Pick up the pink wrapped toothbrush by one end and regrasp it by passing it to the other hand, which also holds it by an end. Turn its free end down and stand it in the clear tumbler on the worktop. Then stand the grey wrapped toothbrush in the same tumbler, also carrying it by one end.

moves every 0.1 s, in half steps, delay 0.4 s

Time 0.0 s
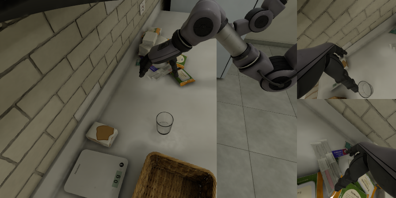C551 R529651459500600500403500526096t515488623i526605624m505606625r484606622l460602603e628581434 L510591356500600500596500474096t515512623i526395624m505394625r484394622l460398603e602584342

hold
B501502505
B505508517
B510516533
B514523548
B516528560
B518532568
B519533569
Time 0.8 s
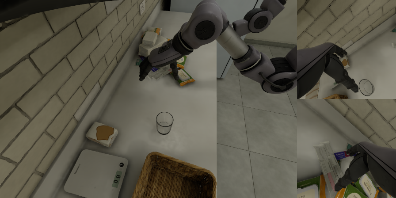C551 R525651453500600500403500523096t515488623i526605624m505606625r484606622l460602603e626581432 L510591349500600500597500477096t515512623i526395624m505394625r484394622l460398603e602584340

B519533568
B517530562
B514525552
B510518538
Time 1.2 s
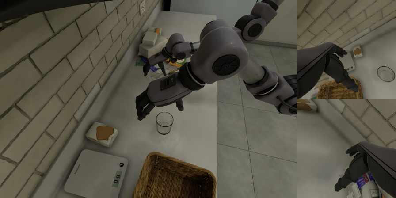C551 R506651416500600500400500505096t515488623i526605624m505606625r484606622l460602603e610581415 L509591311500600500600500495096t515512623i526395624m505394625r484394622l460398603e602584320

B505509520
hold
hold
hold
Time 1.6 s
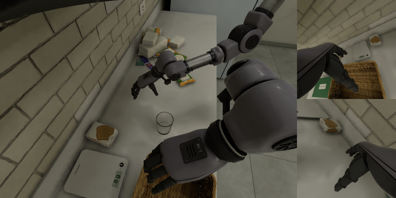C551 R494651376500600500401500488096t515488623i526605624m505606625r484606622l460602603e595581393 L515591274500600500599500512096t515512623i526395624m505394625r484394622l460398603e605584298

hold
hold
Rm500499500
Rm500488501r501494501l500499500
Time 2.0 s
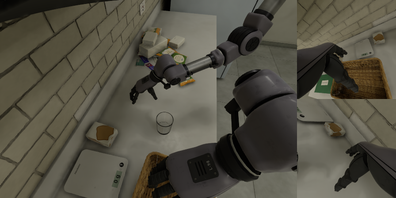C551 R493651373500600500401500486096t515488623i526605624m505606625r484606622l460602603e593581389 L517591270500600500599500514096t515512623i526395624m505394625r484394622l460398603e607584294

R500500500m500457488r503467498l504482506
Rm500442464r505439474l510452499
Ri500499500m500456455r504445453l512439473
Rm500481466r502471450l508458454
Rm500495485r500493470l502484459
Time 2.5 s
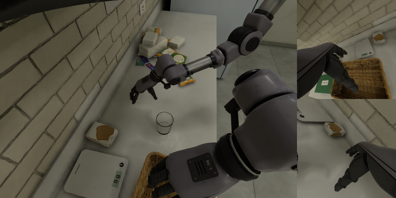C551 R493651372500600500401500486096t515488623i526605624m505603626r484605622l460602603e594581389 L517591270500600500599500514096t515512623i526395624m505394625r484394622l460398603e606584294

Ri500501500m500498493
Rm500500495r500500496
Rl500500498
Lr501507501l500501500
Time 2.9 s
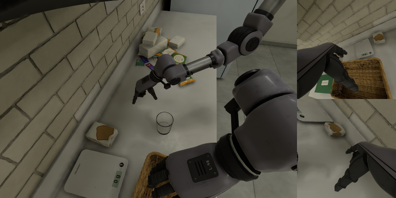C551 R493651372500600500401500486072t515488623i526604625m505546586r489542587l472543591e594581389 L517591270500600500599500514096t515512623i526395624m505394625r484394622l460398603e606584294

Lr503533498l504518506
Lr505561474l510548499
Lr504554453l512561473
Lr502529450l508542454
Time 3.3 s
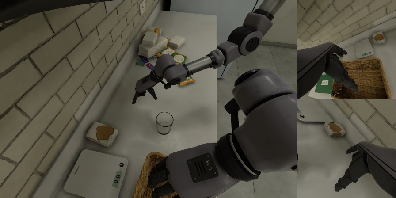C551 R493651372500600500401500486072t515488623i526605624m505544575r489540566l473537560e594581389 L517591270500600500599500514096t515512623i526395624m505394625r484394622l460398603e606584294

Lr500507473l502516459
hold
Lr500500495
R501500506500502500500t500503501i500497501 L500502504501502502500t500497501i500503501m500503500l500500498
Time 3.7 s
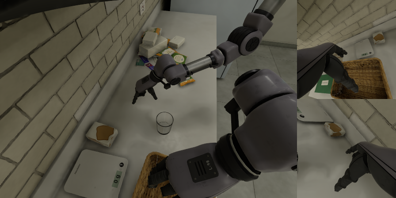C551 R493651372500600500401500486072t515488623i526605625m505544574r489540566l473537559e593581389 L517591270500600500599500514096t515512623i526395624m505394625r489454597l471447601e606584294

R505500516500508500500t500506501i499493501 L500504512500506504500t500494501i499506501m500507500
R509502534500516500500t500509501i499491501 L500506523501512509500t500491501i499509501m500510500
R514502554500526500500t500510500i499490500 L501508537503520517500t500490501i499510500m500510500
R518500569500532500500t500510499i499490498 L503512547504526521500t500490500i499510500m500510500
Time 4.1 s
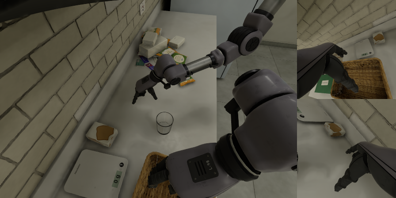C551 R493651372500600500401500486072t515488623i526605625m505544574r489540566l473537559e593581389 L517591270500600500599500514096t515512623i526395624m505394625r489460570l473463561e606584294

R522502578502538499500t500511494i499490494 L504514553503530524500t500489500i499510500m500511500
R523500580502538499500t500511489i499490489 L502512557503530524500t500489500i499510500m500511500
R523500580501540502500t500510486i499492489 L503512559504530526500t500489500i499510500m500511500
R524500582501540502500t500504493i500496493 L505512558504530526500t500489500i499510500m500511500
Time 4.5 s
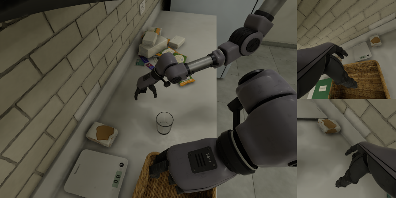C551 R494651377500600500400500494060t515496624i525596626m505544574r489540566l473537559e597583391 L517592274495600501600505508087t515504624i525403626m505402625r489460566l473463559e610586296

R524500582501538502500t500502497i500499498 L506514557504530526500t500490500i500504500m500505500
R522500578501538502500t500504500i500496498m500499499r500500499l500500499 L504512556506528525500t500498500i500505500m500505500
R524504579501540502500t500501499i500500499m500499500r500499500l500501500 L505514558504528526500t500497500i500504500m500503500
R526512578500538500500t500502500i500498500r500500499 L505516558504530526500i500503499
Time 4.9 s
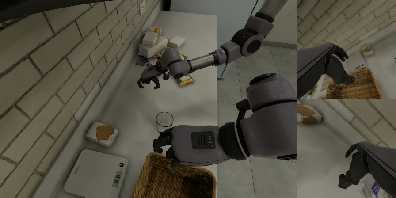C551 R499651396500600500403500525036t515512614i524580615m505544574r489540566l473537559e603587397 L516595287476597506596525484057t515490625i524418626m505417625r489460566l473463559e619590301

R528524577502538499500t500506499i499495499m500500498r500500498l500501498 L505516558504530526500t501487498i499507499m500506499r500500498l500499498
R527536572501536497500t500499500i500500499m500501500r500501500l500499500 L504514556504528526500t500499500i500501500m500501500r500500501l500499500
R527544568499532498500t500502500i500498499m500500499r500500499l500500499 L505514558505528527500r500500501l500500501
R522540555499524498500t500498498i500502498m500500501r500500502l500500501 L504516561505528527500i500497500
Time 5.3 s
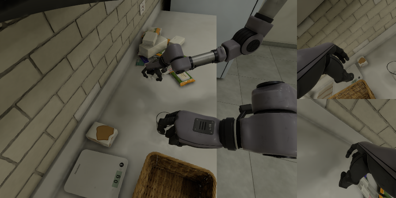C551 R505652413498600500415499552030t515516611i524577612m505543574r489540566l473537559e607590404 L517597300461591515584542465042t515482625i523425626m505425625r489460566l473463559e627592304

R515528533502514499500t500498498i500502499m500500501l500500501 L506516560505528527500
R507514515500508500500r500500501 L507514561505528527500
Rt500498500 L507514559505526527500
R499502503 L506514560505528527500
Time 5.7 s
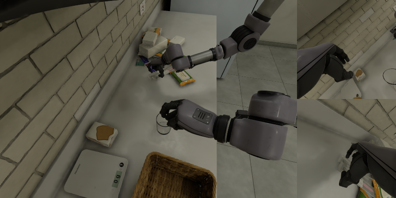C551 R510659429499600500431500573028t515517611i524576611m505544573r489540565l473538559e607591412 L517600313448581527565558450035t515478624i523428625m505428625r489460566l473462559e632593306

L506514560505528527500
L505514558505526527500
L506518560503526528500
L507518559503528528500
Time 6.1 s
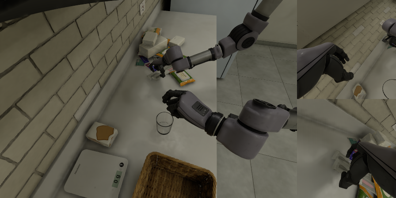C551 R513662434500600500437500578031t515515609i524578610m505544574r489540566l473538559e607591414 L518603326440569541541570442038t515480625i523426625m505427625r489460566l473463560e634593307

L507516559506528529500
L507514554505524527500
L507510542505520523500
L506506529503514517500
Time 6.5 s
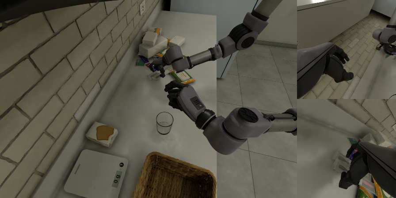C551 R512663434500600500437500578031t515515609i524578610m505544574r489540566l473538559e607591414 L519605338436556553517577439038t515480625i523426625m505427625r489460566l473463560e631593308

L502502515502508508500
hold
hold
hold
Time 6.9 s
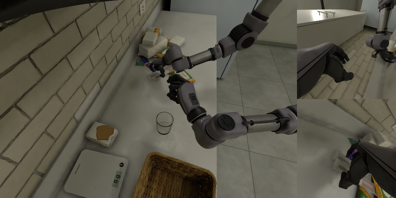C551 R512663434500600500437500577031t515515609i524578610m505544574r489540566l473538559e607591414 L521608351437541566489580441038t515480625i523426625m505427625r489460566l473463560e624591310

R500506500503500501500
R500516500
R499524498501500502500
R500528500501500502500
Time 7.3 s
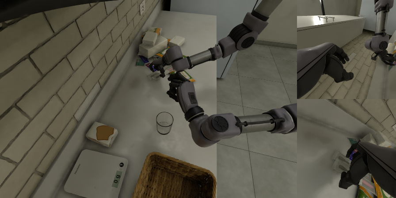C551 R512663434500600500437500577031t515515609i524578610m505544574r489540566l473538559e607591414 L521608354438536570482580443038t515480625i523426625m505427625r489460566l473463560e622591310

R500528500501500502500
R500524500
R500518500
R502514499 L501500502
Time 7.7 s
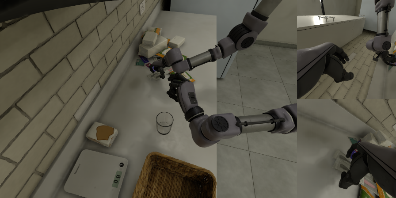C551 R512666434499600501437499577031t515515609i524578610m505544574r489540566l473538559e606591414 L521608354438536570482580443038t515480625i523426625m505427625r489460566l473463560e622591310

R503512498
Rt500502500i500499502
Rt500505500i500496502
hold
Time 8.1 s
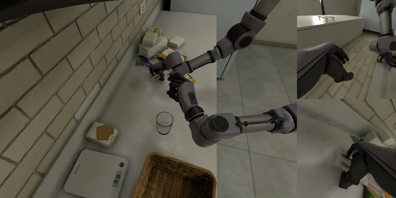C551 R512670434498600502437497577030t515515609i524577609m505544574r489540566l473538559e603590413 L521608354438536570482580443038t515480625i523426625m505427625r489460566l473463560e622591310

Ri500496502
Rt500502499i500500501
Rt501505498i500499500m500500498r500500498l500500498
Rt501507498i500498500m500500497r500500497
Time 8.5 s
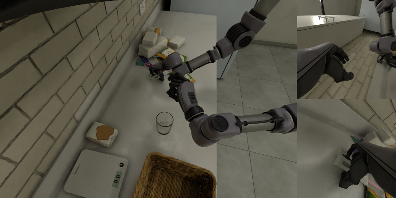C551 R512670434497600502437497577029t515516609i524575608m505544574r489540566l473538559e603590413 L521608354438536570482580443038t515480625i523426625m505427625r489460566l473463560e622591310

Ri500496501m500500497r500500497l500500497
R506508499t500504499i500497501m500500497r500500497
Rm500500497r500500497l500500498
Rt500504500m500500497r500500497l500500498
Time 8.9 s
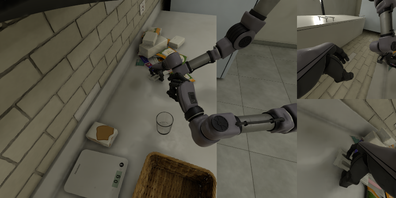C551 R512671434497600502437497577025t515518609i523573608m505544574r489540566l473538559e603590413 L521608354438536570482580443038t515480625i523426625m505427625r489460566l473463560e622591310

hold
R506506499m500500497r500501498l500501498
R503502498
R499496494
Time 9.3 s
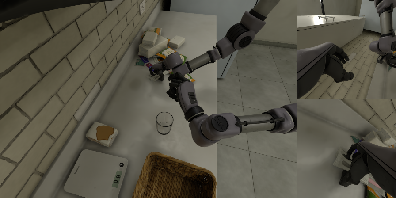C551 R512671434497600502437497577023t516520608i523572607m505544570r489540561l473538556e603590413 L521608354438536570482580443038t515480625i523426625m505427625r489460566l473463560e622591310

R491488489
R480482482
R474478481i500497499r500501500l500501499
R477474481
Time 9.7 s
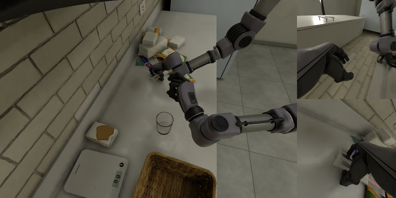C551 R512670434498600502437497577023t515520609i523572608m505544566r488541559l473538554e603590413 L521608354438536570482580443038t515480625i523426625m505427625r489460566l473463560e622591310

R481468484i500496499
R487470489
R494476494
R498488497
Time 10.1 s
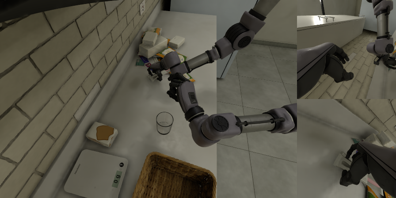C551 R508667431498600502437498577023t515521609i523572609m505544566r488541558l473539553e601589411 L521608354438536570482580443038t515480625i523426625m505427625r489460566l473463560e622591310

R499496498
hold
hold
hold
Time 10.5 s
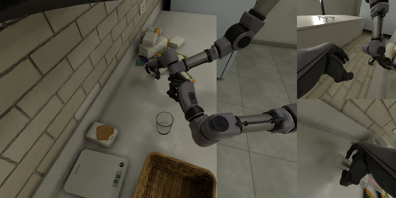C551 R505661428498600502437498577023t515520609i523572609m505544566r488542559l472539553e600588410 L521608354438536570482580443038t515480625i523426625m505427625r489460566l473463560e622591310

hold
R495492491497506499500 L502492487499500503500
R487482482495512499500 L503484477
R475466466489518497500 L502480476
R469456456485526495500 L498484485
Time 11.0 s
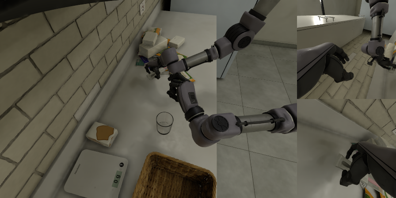C551 R505660428498600502437498577023t515520609i523572609m505544566r488542559l472539553e600588409 L522608354438536570482580443038t515480625i523426625m505427625r489460566l473463560e622591310

R464450449481530495500 L494498506
R465450446478530495500 L491514524
R465452446478532495500 L494518529
R465456446478532495500 L496512521
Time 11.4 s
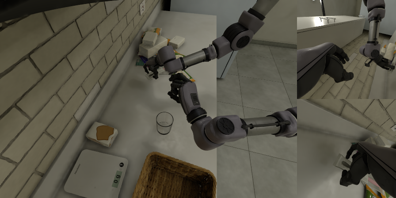C551 R502655423500600496445504584023t515520609i523572609m505544566r488542559l472539553e596587407 L522605350438536570481580442038t515480625i523426625m505427625r489460566l473463560e623591308

R467454443478532495500 L500506512501500497500
R467454445478530495500
R468452447478530495500 L500502500
R470452446478530495500
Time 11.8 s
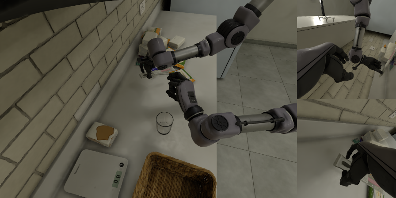C551 R494645411500598480466519592023t515520609i523572609m505544566r488542559l472539553e585580401 L521607354438535570481580443038t515480625i523426625m505427625r489460566l473463560e622590310

R470452446477530497500
R471454445477530497500
R472454447478530495500
R472452447478530495500
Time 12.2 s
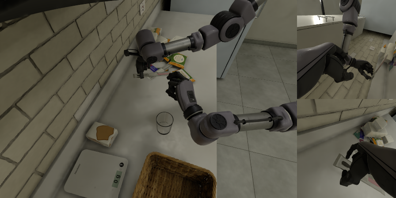C551 R487635398497593464489535593023t515520609i523572609m505544566r488542559l472539553e574570396 L521608355438536570482580443038t515480625i523426625m505427625r489460566l473463560e621590311

R473454448479530496500
R479460457482526497500
R486470469486518497500
R491482482492510498500
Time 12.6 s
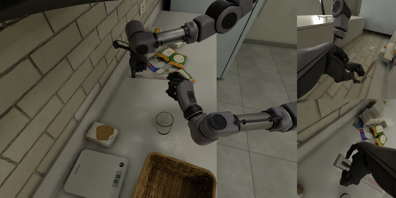C551 R481624385490586451511550586023t515520609i523572609m505544566r488542559l472539553e565560393 L521608355438536570482580443038t515480625i523426625m505427625r489460566l473463560e621590311

R498494492
R499498498
hold
hold
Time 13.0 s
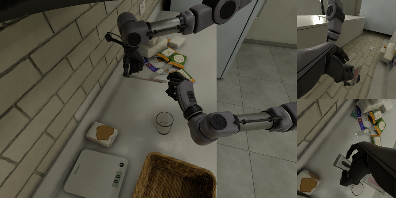C551 R476617377482581443526559576023t515520609i523572609m505544566r488542559l472539553e560550391 L520607355438536570482580443038t515480625i523426625m505427625r489460566l473463560e621590311

hold
hold
R499500503
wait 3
L494502506
L488504514
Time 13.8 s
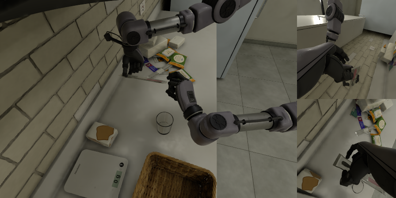C551 R476616376482580443527560575023t515520609i523572609m505544566r488542559l472539553e559549391 L521608355438536570482580443038t515480625i523426625m505427625r489460566l473463560e621590311

R500500500 L481508526
L475512532
L473514533
L474512530t500497500i500501500m500502500
L478512525t500493500i500504500m500505500
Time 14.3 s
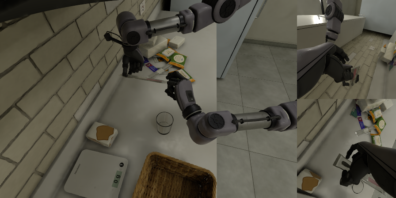C551 R476616376482580443527560575023t515520609i523572609m505544566r488542559l472539553e559549391 L519608356438536570482580443038t515480625i523426625m505427625r489460566l473463560e620590312

L484510519t500490500i499508500m500508500
L490506511t500494500i499510500m500505500
L496502505t500495500i500504500m500505500
L498500501t500497500i500504500m500504500
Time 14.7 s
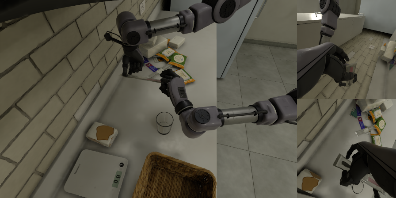C551 R476616376482580443527560576023t515520609i523572609m505544566r488542559l472539553e559550391 L514611362438536570482580443038t515480625i523426625m505427625r489460566l473463560e613587315

Lt500496499i500501500m500502500r500500499l500500499
Lt500499500m500501500r500501500
Lt500496500i500503500m500504500
Li500504500m500505500
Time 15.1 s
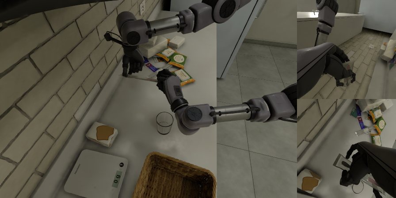C551 R476616376482580443527560576023t515520609i523572609m505544566r488542559l472539553e559550391 L511612366438536570482580443021t515471625i522436625m505434625r489460566l473463560e609585316

Lt500495500i500505500m500505500l500500501
Lt500495500i500505500m500505500r500499500
Lt500495500i500505500m500505500
Lt500500499i500500499m500505500
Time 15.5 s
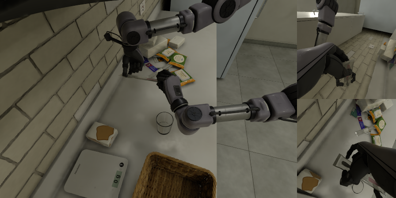C551 R476616376482580443527560575023t515520609i523572609m505544566r488542559l472539553e559549391 L511612366438536570482580443015t515468625i522437625m505438625r489460566l473463559e609585316

Lt500496498i500502499m500502499
Lt501490497i500504499m500503498r500500498l500500498
Lt501485495i499506498m500504497r500500497
Lt501485495i499507498m500505497r500500497l500500497
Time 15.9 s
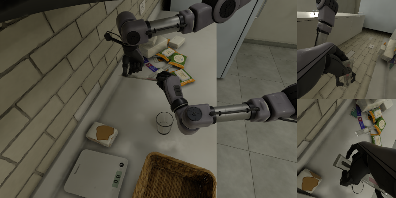C551 R476616376482580443527560575023t515520609i523572609m505544566r488542559l472539553e559549391 L511612366438536570482580443006t515464625i521442626m505444626r489460566l473463560e609585316

Lm500506497r500500497
Lt501487496r500500497l500500498
Lr500500497l500500498
Lr500500497l500500498
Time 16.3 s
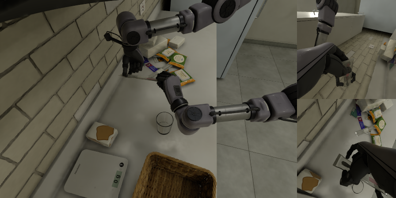C551 R476616376482580443527560575023t515520609i523572609m505544566r488542559l472539553e559549391 L511612366438536570482580443004t515463624i521442625m505444625r489460564l473463558e609585316

Rt501502500i500498500
Rt499500500i500500501 Lr500499497l500499498
Rt500499500i500501500
hold
Rt500499500i500501500 Lt502487496r500499499l500499498
